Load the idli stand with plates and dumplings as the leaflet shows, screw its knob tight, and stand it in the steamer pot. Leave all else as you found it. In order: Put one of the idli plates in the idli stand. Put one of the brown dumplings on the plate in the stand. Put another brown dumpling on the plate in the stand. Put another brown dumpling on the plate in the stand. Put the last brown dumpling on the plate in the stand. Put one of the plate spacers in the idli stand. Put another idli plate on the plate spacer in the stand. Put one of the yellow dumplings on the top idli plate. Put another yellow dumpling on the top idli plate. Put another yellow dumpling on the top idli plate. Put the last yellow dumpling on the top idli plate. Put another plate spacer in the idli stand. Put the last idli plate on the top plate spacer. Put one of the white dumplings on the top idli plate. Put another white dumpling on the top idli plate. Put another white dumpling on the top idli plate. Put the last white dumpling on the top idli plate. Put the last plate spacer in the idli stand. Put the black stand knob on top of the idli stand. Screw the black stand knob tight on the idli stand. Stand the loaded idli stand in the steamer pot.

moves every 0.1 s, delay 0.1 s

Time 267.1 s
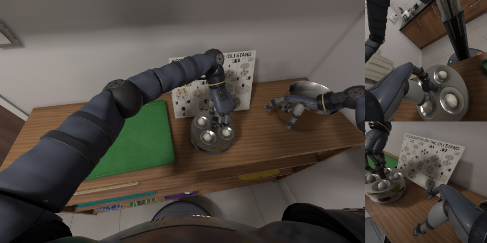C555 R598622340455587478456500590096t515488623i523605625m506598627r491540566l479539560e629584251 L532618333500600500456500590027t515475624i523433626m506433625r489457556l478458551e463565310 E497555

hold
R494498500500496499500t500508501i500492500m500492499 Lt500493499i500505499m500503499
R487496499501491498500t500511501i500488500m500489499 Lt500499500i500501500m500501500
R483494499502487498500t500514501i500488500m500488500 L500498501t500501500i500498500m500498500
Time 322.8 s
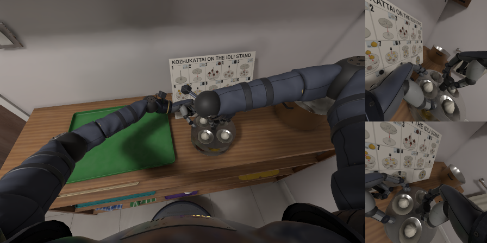C555 R532620333500600501573500568025t512526624i524564625m507568625r490543556l478542551e591552314 L519629344574540447440505420078t513500624i524408625m507406625r490460566l478461560e416598293 E497555

R501501501499507499500 Lt499498500
R500501502500498500500 L500501502500500500500m491514499
Lt500499500
Lt502500500m493510499
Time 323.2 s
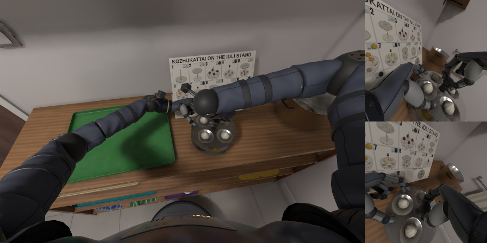C555 R532619333500600501574499567025t513526624i523564625m507567625r490543556l478542551e590549314 L519627344575540447440508420072t513498624i524408625m500414625r490460566l478461560e416599293 E497555

Lm496506500
Lm497504500
L500501501500500500500m498502500
Lm499501500
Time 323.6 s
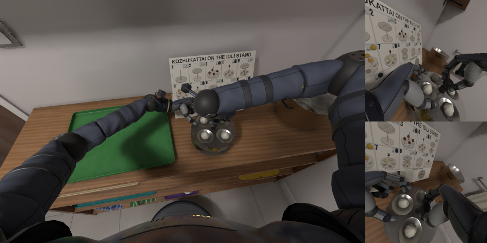C555 R532619333500600501574499567025t515526624i523564625m507567625r490543556l478542551e590550314 L520626345575540448440509420071t515498624i524408625m499415625r490460566l478461560e416599293 E497555

Lm500499500
Lm502497500
Lm502496500
L500500501500500500500m502496500
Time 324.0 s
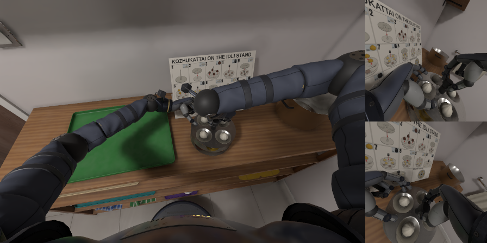C555 R532619333500600501574500567025t519526624i523565625m506566625r490543556l478542551e590549314 L520627344575540447440508420073t515498624i524408625m500412625r490460566l478461560e416599293 E497555

Lm503496500
Lm505497500
Rt508544478m499480490
Lm503499500
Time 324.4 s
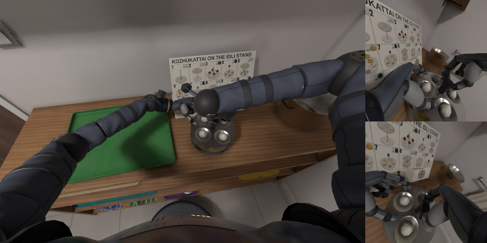C555 R532619333500600501574500567024t520526624i523565625m506565625r490543556l478542551e590549314 L520626345575540447440508420075t515498624i524408625m505408625r490460566l478461560e416599293 E497555

R500501501500495500500 Lt500505500i500496500m501495500
R500501500500486500500
R500501500500483500500t507543478 L499500499499500501500
R500501501500486500500 L498500498498500502500
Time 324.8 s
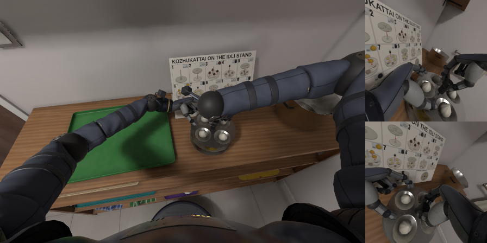C555 R532619333500600501562500579024t524526624i522566625m505564624r490543556l478542551e594548312 L519626344575540447440507420084t514503624i524404625m506404625r490460566l478461560e416598293 E497555

R499500501500492500500t501542479m500482491 L498497499498500502500
L498491500
Rt498542480 L490490497501498503500
L478494492503496506500
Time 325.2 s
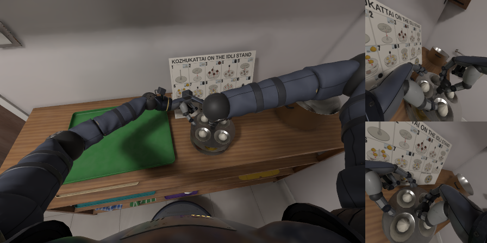C555 R533619333500600500556500583023t525526624i521566625m504563624r490543556l478542551e595548311 L519624344574541447440505420084t514503624i524404625m506403625r490460566l478461560e414597293 E497555

Rt497542480m501484492 L467497487505494509500
L461497485506492512500e452467489
Rt496542480m501483492 L460498484506491514500e454456491
L462498485506490514500e461448493
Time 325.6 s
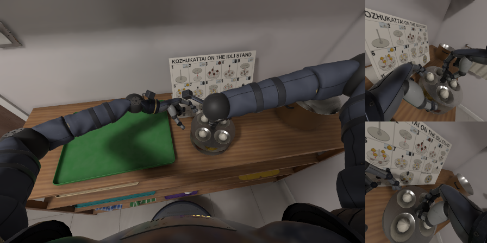C555 R533619333500600501556500583023t524526624i521566625m504564624r490543556l478542551e595548311 L504623338572556459449502414084t515503624i524404625m506403625r490460566l478461560e397587289 E497555

Rt495542480 L465498486505491514500e469448493
L467497486504492513500e476458490
Rt494542480i500478491 L468498486504492513500e477481480
L467498486503492514500e478498473
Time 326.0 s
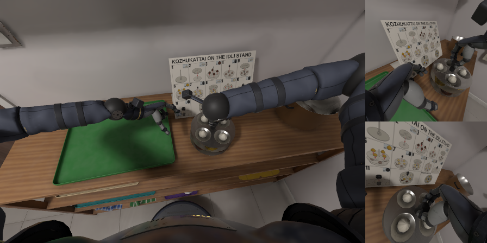C555 R532619333500600500556500583023t523526624i522566625m504564625r490543556l478542551e595548311 L486622331562575475462500407084t515503624i524404625m506403625r490460566l478461560e380565282 E497555

Rt492542480 L466498487503491513500e481500473
L469499489503492511500
Rt491542480i496480492 L473499490502494510500
L479499492501496508500
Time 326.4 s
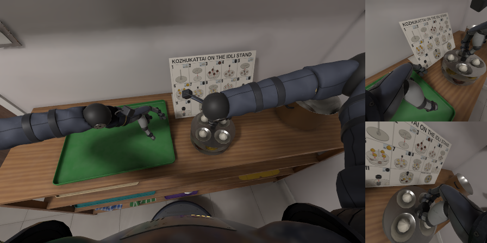C555 R532619333500600501557500582023t522526624i525565625m504564625r490543556l478542551e595548311 L473622327551584484473499404084t515503624i524404625m506403625r490460566l478461560e374565274 E497555

L485500495500498505500
Rt491542480m502481491 L493500497
L499500499
L500500500500500500500
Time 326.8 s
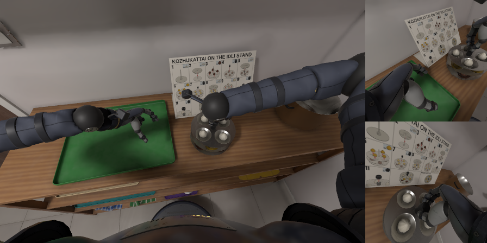C555 R532619333500600501557500582024t521526624i523565625m505565625r490543556l478542551e595548311 L468622325546587486476497403084t515503624i524404625m506403625r490460566l478461560e370563268 E497555

Rt489542479m500482491
hold
R500499500
R501494500
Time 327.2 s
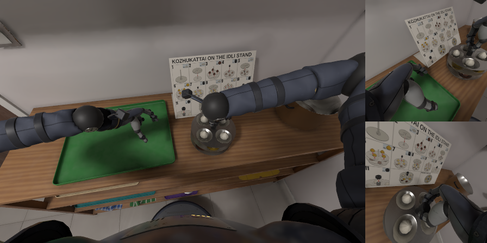C555 R532619333500600500557500582024t517526624i523565625m506567625r490543556l478542551e595548311 L467622325546587486476498403084t515503624i524404625m506403625r490460566l478461560e370563268 E497555

R503488501t494541481m500478490 L501500500
R505480502t499539482i498481493m499476489e507485495
R508475502t510537484i498485494m498473488
R515469503t521535486i499490496m497473487
